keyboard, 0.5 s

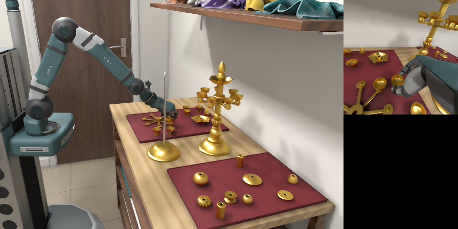R 4 539 1256, 20 86 46, 93 -2 -37, 20, tips 15 23 124, 15 71 125, 6 44 63. Base. Camera 619, 1 39 92, 100 -3 0

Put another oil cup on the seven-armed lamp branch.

> a45 f8 w14 q2 x15
